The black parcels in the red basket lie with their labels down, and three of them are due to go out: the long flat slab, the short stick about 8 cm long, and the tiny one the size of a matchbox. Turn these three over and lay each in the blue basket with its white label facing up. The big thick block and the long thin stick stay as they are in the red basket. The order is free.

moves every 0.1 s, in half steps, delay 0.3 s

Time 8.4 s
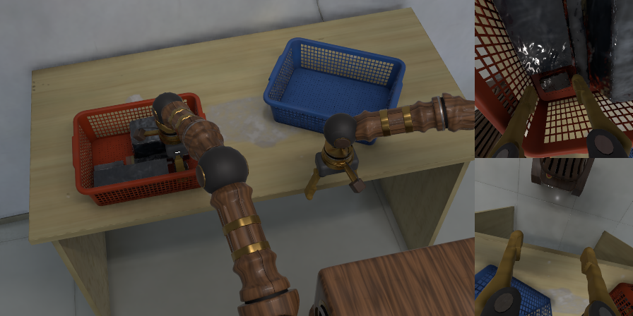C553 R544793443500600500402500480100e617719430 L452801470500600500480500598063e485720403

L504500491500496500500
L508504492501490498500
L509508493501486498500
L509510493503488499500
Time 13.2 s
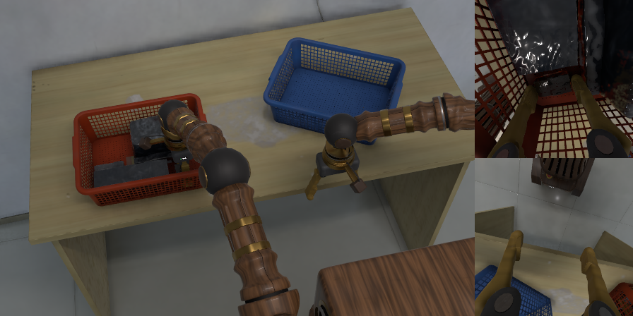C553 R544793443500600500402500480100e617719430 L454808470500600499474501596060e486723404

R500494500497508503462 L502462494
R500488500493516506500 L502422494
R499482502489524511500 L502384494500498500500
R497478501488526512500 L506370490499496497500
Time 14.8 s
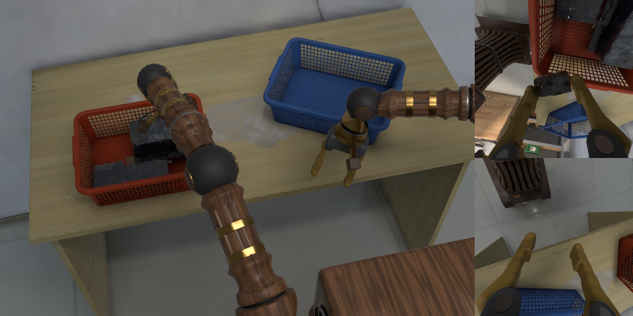C553 R542783447474595485407480531062e629720431 L466775468535594499444521580060e481712397

R496476505484530513500 L542486487495466465500
R496476505484530513500 L542486487493466465500e487520505
R498476506482530512500 L541484489492466466500
R498476506482530512500 L543484490490466466500
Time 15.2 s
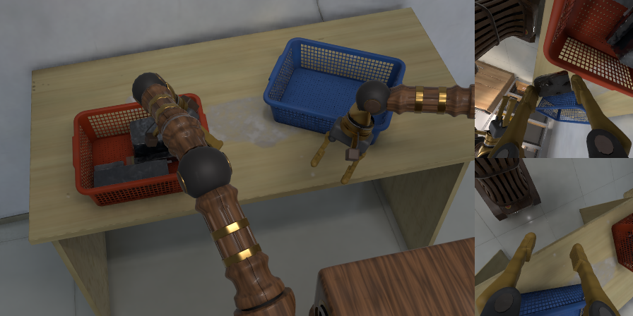C553 R541779448464591482416476549062e633721431 L473773466551586505434536567060e479709394

R498476506482528512500 L543484490488468467500
R496474505482528512500 L543484490487470464500
R496474505480528511500 L543484490485472463500
R496474505478528510500 L541484489485472463500
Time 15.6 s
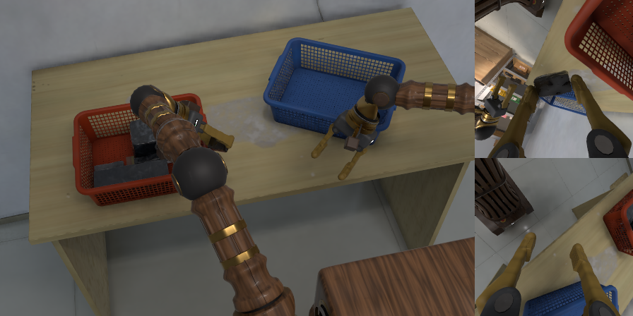C553 R541775449454587480428477565062e637722431 L480771465566574513431552551060e477705390

R496474505478526512500 L542484487483474463500
R496474505478526512500 L544482488483476463500
R498474506478526512500 L543484490481478462500
R498474506476524512500 L543482490482480460500
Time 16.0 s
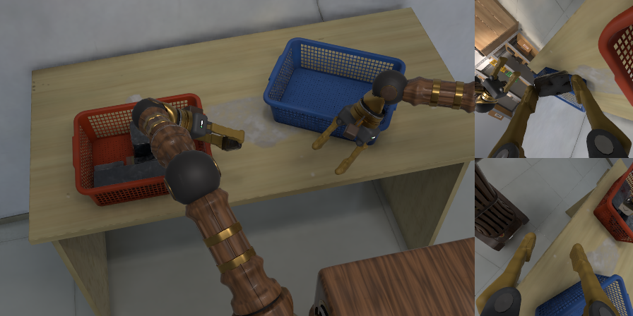C553 R540771451445581478441481579062e640723431 L487768464577560519437570534060e474703387

R497476503476524512500 L541482489480482459500
R496476505474522511500 L540482486480484459500
R497474503474522511500 L542482487478486458500
R498474506474522511500 L540484488478488458500
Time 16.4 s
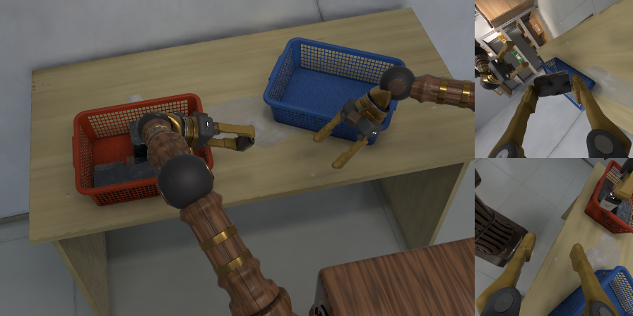C553 R539767452437574476454489588062e643724431 L494766463586544524451585518060e472703385

R498474506474522511500e495536511 L540482488479490457500e491542527
R498474506472520510500e495538511 L540482488479492457500
R498476506472520510500e495544513 L540482488479494457500
R496474505471520512500e491550516 L540484488476496458500
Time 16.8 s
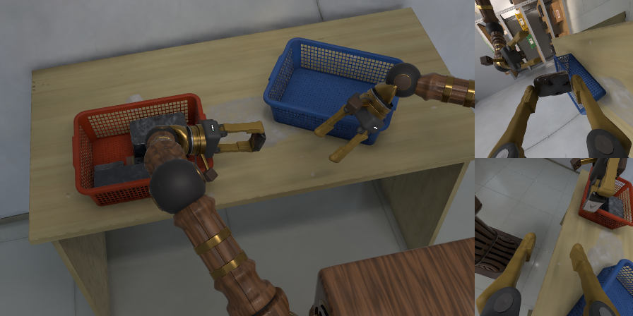C553 R538763453429566474467501594062e646726431 L501763462593526527473596503060e468704384

R497476503471520512500 L537484489476498458500
R497474503471518512500e493546512 L537484489476500458500
R498474504470518509500e491546511 L535482489476500458500
R496474505470518509500 L535484489476500458500
